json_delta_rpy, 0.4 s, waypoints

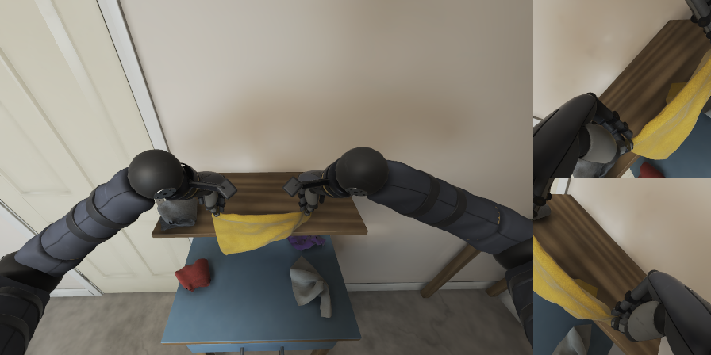R 493 -97 1263, 5 2 -100, 96 27 5, 0, tips 14 37 125, 21 49 125, 4 48 126, -12 47 122, -28 49 109. L 489 119 1264, 5 -1 -100, -97 25 -6, 0, tips 15 -37 125, 21 -51 126, 4 -51 126, -12 -47 122, -28 -49 109. Base. Head 0 38. Camera 136 0 1638, 79 0 -62, 0 -100 0

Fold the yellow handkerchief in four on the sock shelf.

{"right": {"position": {"x": -3.3, "y": 0.9, "z": 0.0}, "rotation": {"roll": 0.0, "pitch": 0.2, "yaw": 0.1}, "thumb": {"thumb_x": 2.1, "thumb_y": 15.6, "thumb_z": -4.9}, "index": {"index_x": -1.1, "index_y": -8.1, "index_z": -2.8}, "middle": {"middle_x": 0.3, "middle_y": -4.7, "middle_z": -2.5}, "ring": {"ring_x": 0.0, "ring_y": 0.5, "ring_z": -0.1}}, "left": {"position": {"x": -3.9, "y": 1.1, "z": -0.1}, "rotation": {"roll": 0.2, "pitch": 0.4, "yaw": 0.3}, "thumb": {"thumb_x": 1.0, "thumb_y": -14.5, "thumb_z": -5.0}, "index": {"index_x": -1.0, "index_y": 8.5, "index_z": -3.4}, "middle": {"middle_x": 0.3, "middle_y": 3.9, "middle_z": -1.8}, "ring": {"ring_x": 0.0, "ring_y": 0.6, "ring_z": -0.1}, "little": {"little_x": 0.1, "little_y": 0.0, "little_z": 0.0}}, "base": {"forward": 0.1, "left": 0.0, "turn_left": 0.0}, "head": {"pan": 0.8, "tilt": -0.9}}
